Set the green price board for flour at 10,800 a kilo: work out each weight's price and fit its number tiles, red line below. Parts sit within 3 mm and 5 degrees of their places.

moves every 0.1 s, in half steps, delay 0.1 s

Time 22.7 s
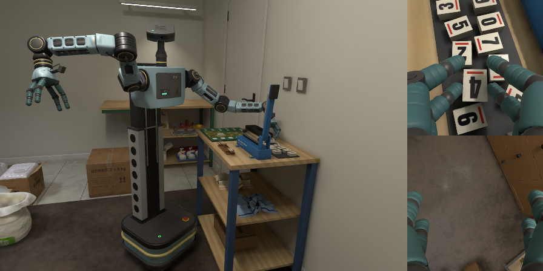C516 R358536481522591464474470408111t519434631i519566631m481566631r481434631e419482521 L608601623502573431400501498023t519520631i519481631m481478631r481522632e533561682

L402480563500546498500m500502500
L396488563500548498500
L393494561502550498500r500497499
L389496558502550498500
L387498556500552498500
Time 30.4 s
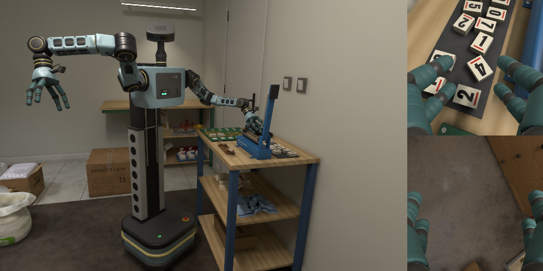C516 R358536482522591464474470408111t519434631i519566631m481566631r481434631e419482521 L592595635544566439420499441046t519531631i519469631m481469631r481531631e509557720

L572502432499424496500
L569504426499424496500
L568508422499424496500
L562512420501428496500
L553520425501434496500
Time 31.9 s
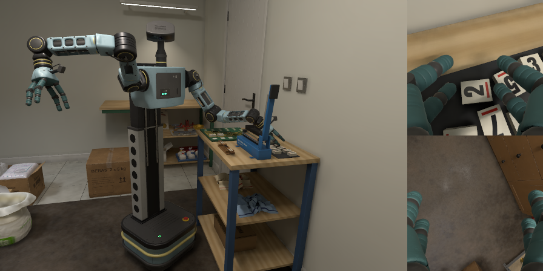C516 R358536481523591464474470408111t519434631i519566631m481566631r481434631e419482521 L616603611576564496494500400046t519531631i519469631m481469631r481531631e519576666

L500518502e502498502
L500516502
L500512502
L500510502
hold
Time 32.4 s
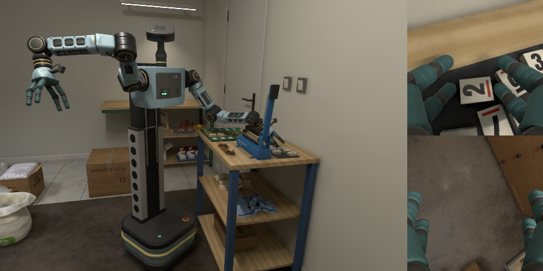C516 R358536481523591464474470408111t519434631i519566631m481566631r481434631e419482521 L616607611576564496494500400046t519531631i519469631m481469631r481531631e519576666

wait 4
L499498504
hold
hold
hold
Lt500495500i500505500m500505500r500495500
L500498502
Li500505500
Lt500494498i500508498m500508498r500491498
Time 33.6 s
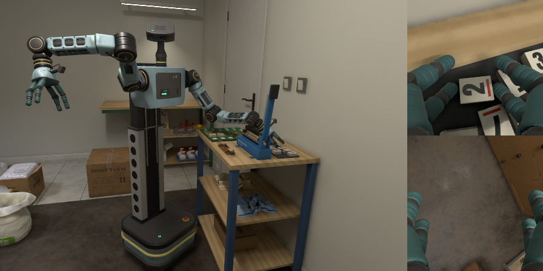C516 R358536481523591464474470408111t519434631i519566631m481566631r481434631e419482521 L616607611576564496494500400041t519528631i519471631m481472631r481528631e519576666

L500496502t500489497i500516496m500516496r500483496
L500484502t500501500i500500501m500501500r500499500
L497468506500502500500t500504501i500496501
L490454520500508500500t500506502i500492502m500501501
L478448539498518502500r500499500
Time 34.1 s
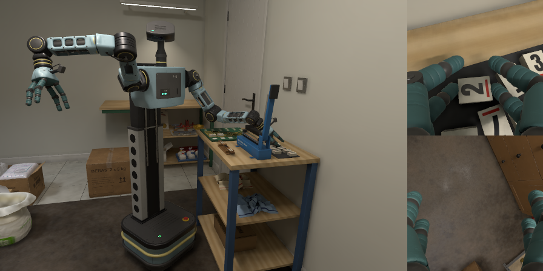C516 R358536481522591464474470408111t519434631i519566631m481566631r481434631e419482521 L616606611576564496494500400025t519522630i519480630m481473631r481526631e519575667

L463456564498532502500e484502605
L451468586497542504500m500503500r500498500e473492639
L442480599499550504500e465476658
L439486602499552504500m500503499e459458661
L437492602499554504500r500497499
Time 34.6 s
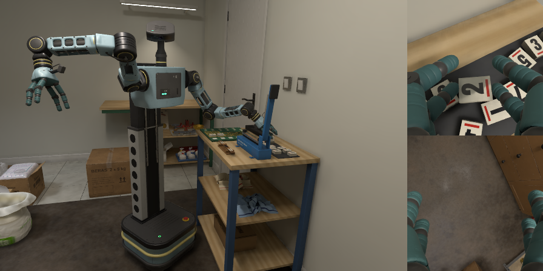C516 R358536481523591464474470408111t519434631i519566631m481566631r481434631e419482521 L610597622573565480475499403036t519526631i519474631m481473632r481527631e515575689

L437496602499554506500m500503499
L438498600499554506500m500503499
L438498600499552506500r500497499
L438498600499552506500r500496499
L438498600499552504500
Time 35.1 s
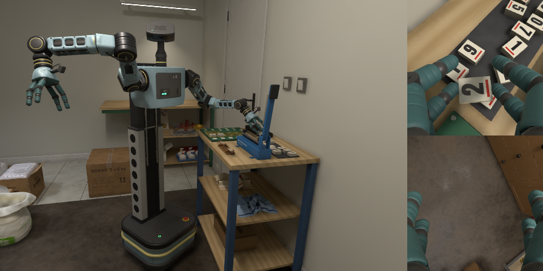C516 R358536482523591464474470408111t519434631i519566631m481566631r481434631e419482521 L596596643557568454440497420036t519526631i519474631m481473631r481527631e504560719

L439498602499552504500
L439498602499554504500m500504499
L439502602499554504500
L438506598501552504500r500496500
L444512591501548504500
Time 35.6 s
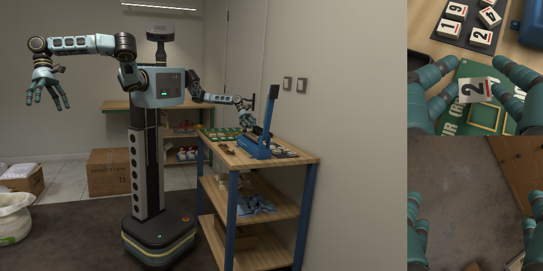C516 R358536482523591464474470408111t519434631i519566631m481566631r481434631e419482521 L580596666530569434412494453036t519526631i519474631m481473631r481527631e492554728

L450518580501542504500
L462524560501532504500m500504499r500495499
L476528540502520502500r500495499
L486522522
Lr500495499
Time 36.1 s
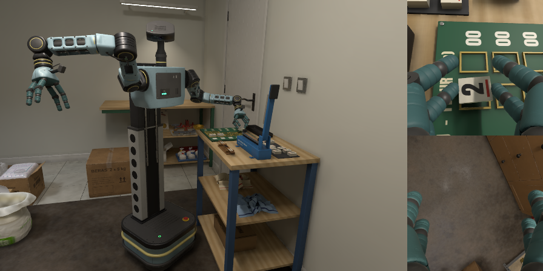C516 R358536482523591464474470408111t519434631i519566631m481566631r481434631e419482521 L570600681509570429402492479036t519526631i519474631m481473631r481527631e490553728

L497502504m500505499
hold
hold
hold
L500506500500504500500r500494499
L498512500502506500500
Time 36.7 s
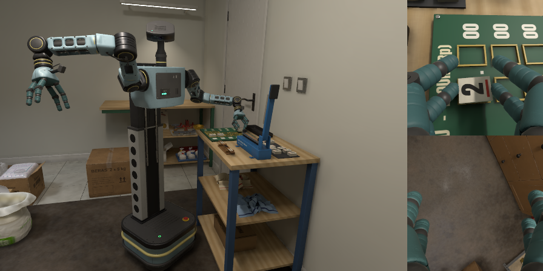C516 R358536482522591464474470408111t519434631i519566631m481566631r481434631e419482521 L570601683508570429402492481036t519526631i519474631m481473631r481527631e490553728

L498514500
L498512500m500506499
L502508498
L504504499498500498500
L502504500497500493500
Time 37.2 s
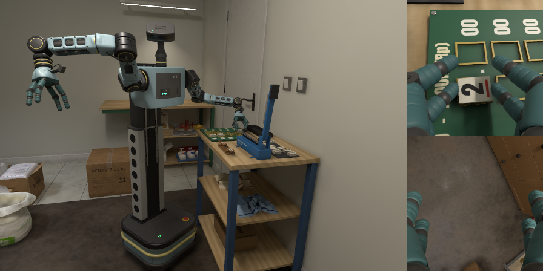C516 R358536482522591464474470408111t519434631i519566631m481566631r481434631e419482521 L570604682506571430402492483036t519526631i519474631m481473631r481526631e491554728

L498504502494500489500
L495506503491500486500
L493506505489500486500r500493498
L495504505492500488500
hold
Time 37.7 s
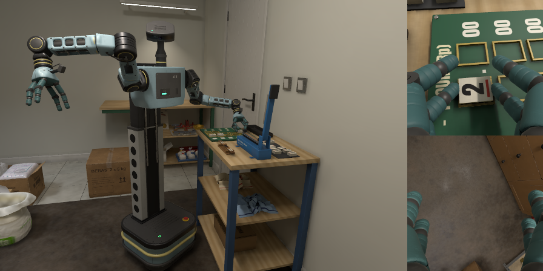C516 R358536482522591464474470408111t519434631i519566631m481566631r481434631e419482521 L569605682512566426401499484036t519526631i519474631m481474631r481526631e488556726

L498500502
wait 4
L500502500m500506499
Lr500493499
hold
hold
Lt500505500i500495500m500500499r500499499
Lm500499499r500500499
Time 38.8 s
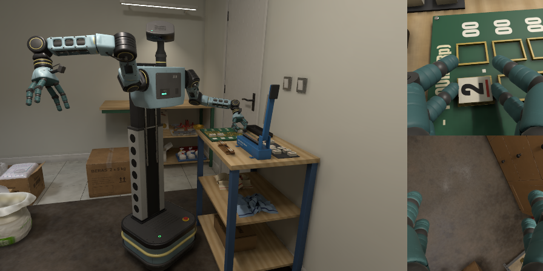C516 R358536482523591464474470408111t519434631i519566631m481566631r481434631e419482521 L569605683513565425401501484036t519526631i519474631m481474631r481526631e487557726

Lm500499499r500501499
Lm500499500
Lm500498500r500501500
Li500499500m500497501r500502500
L498498500
L498494500r500503501
L500486500
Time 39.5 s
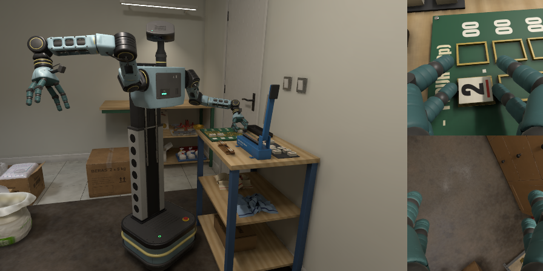C516 R358536482522591464474470408111t519434631i519566631m481566631r481434631e419482521 L569605682513565425401501484045t519531631i519469631m481470631r481529630e487557726

L502472498m500499500
L515468485500498500500
L536470462
L559478438502496500500e560490495
L577486419502494502500e580488489
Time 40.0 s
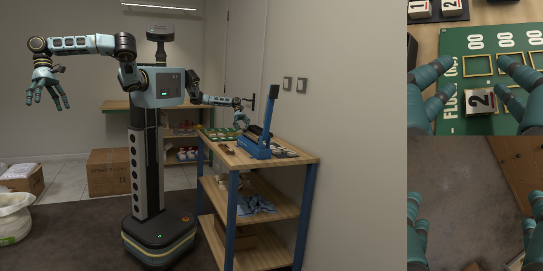C516 R358536482523591464474470408111t519434631i519566631m481566631r481434631e419482521 L572600680514566426401501483045t519531631i519469631m481469631r481531631e489556726

L585492410502492502500e589488481
L590496405502492500500e595488472
L590498405502492500500e597486464
L589500407502490498500
L586504413502490498500
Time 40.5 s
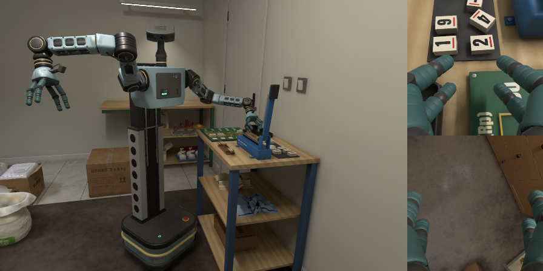C516 R358536482522591464474470408111t519434631i519566631m481566631r481434631e419482521 L592599659516567428402499478046t519531631i519469631m481469631r481531631e508554722

L578508421502492498500
L564514435502494498500
L546520452
L528520471500496500500
L513514486
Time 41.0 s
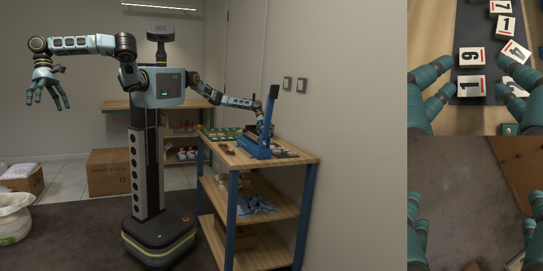C516 R358536481522591464474470408111t519434631i519566631m481566631r481434631e419482521 L606602644519568429403500474046t519531631i519469631m481469631r481531631e524554709

hold
hold
hold
L498504502500496498500
L498510502500494498500
L497516504
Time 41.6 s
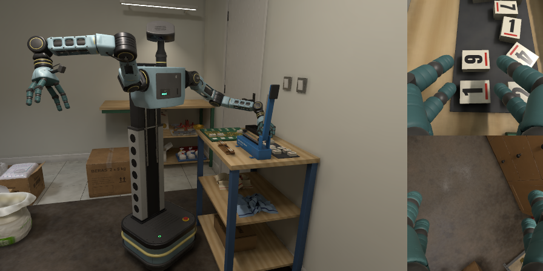C516 R358536482522591464474470408111t519434631i519566631m481566631r481434631e419482521 L608604643520568430404500472046t519531631i519469631m481469631r481531631e525556707

L499516504
L500512502
L498508500
L498504500
hold
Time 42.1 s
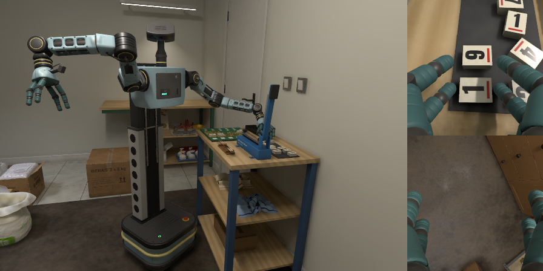C516 R358536482522591464474470408111t519434631i519566631m481566631r481434631e419482521 L608607643522568430405500470046t519531631i519469631m481469631r481531631e524557706

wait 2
Lt500497499i500504499m500504499r500496499
Lt500488497i500518496m500518496r500482496
Lt500497499i500505499m500505499r500495499
Lt500488497i500518495m500519495r500481495
Lt500503502i500495502m500500501r500500501
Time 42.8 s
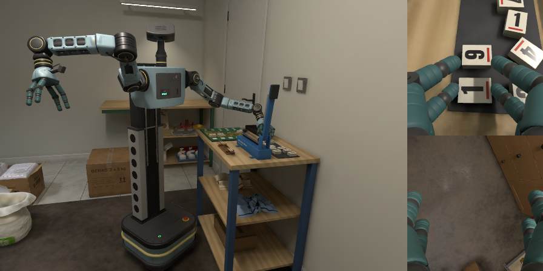C516 R358536482522591464474470408111t519434631i519566631m481566631r481434631e419482521 L608607643522568430405500470028t519523629i519479629m481474630r481526630e524557706

hold
L498490502
L498476502
L489460506m500502500
L473448515502500502500r500498500
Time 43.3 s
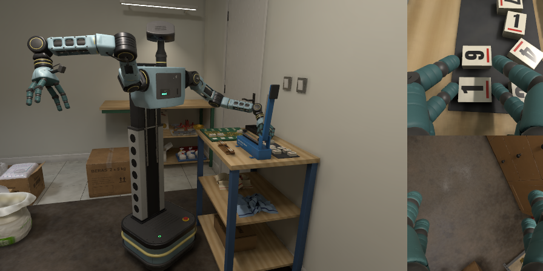C516 R358536482522591464474470408111t519434631i519566631m481566631r481434631e419482521 L608606643522568430405500470034t519526631i519475631m481473631r481527631e524557707

L446450528
L419460539502502502500m500502500
L397472547501504504500r500497499
L388484552m500503499
L387490556501502504500
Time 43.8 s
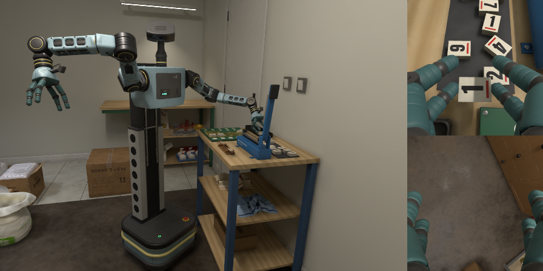C516 R358536482522591464474470408111t519434631i519566631m481566631r481434631e419482521 L596597649521569431404500470036t519526631i519474631m481473632r481527632e515550720

L389496558503502505500
L387498558503502505500m500503499
L387500558503504505500r500497499
L387500558503504505500e376534496
L387500558m500503499e374542480
